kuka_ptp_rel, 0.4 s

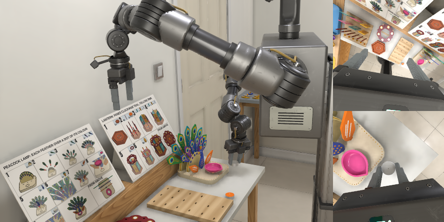R joints 58 54 -121 125 -56 -59 -150, 259 -385 810, 16 -20 -97, -82 -58 -1, 36. L joints 120 7 -111 73 -84 33 152, 583 112 1245, 0 0 -100, 0 -100 0, 110. Torso joints 856. Base. Camera 100 1225 1571, 27 -92 -29, -96 -27 -6

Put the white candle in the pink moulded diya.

R: PTP_REL {A1 6.90, A2 -6.34, A3 2.76, A4 -5.76, A5 -5.89, A6 10.46, A7 4.14}
R: GRIP(0.2)
L: PTP_REL {A1 0.21, A2 0.04, A3 0.24, A4 0.38, A5 -0.13, A6 -0.02, A7 0.33}
SET_torso({t1 -1.0})
